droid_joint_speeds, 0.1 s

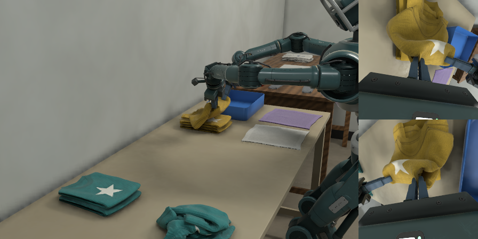R joints 98 32 -112 71 -54 52 23, 597 -114 131, 14 50 -85, 9 -87 -49, 5. L joints 90 21 -98 67 110 -55 38, 596 13 130, 14 -51 -85, -8 -86 50, 4. Torso joints 355. Base. Camera -100 1839 676, 41 -86 -30, -90 -43 0

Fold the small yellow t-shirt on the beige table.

[0.25, -0.03, -0.15, 0.01, 0.03, -0.23, -0.11, 1.00, 0.09, 0.03, 0.12, 0.01, -0.23, 0.13, -0.03, 1.00, 0.031, 0.000, 0.000, 0.00]
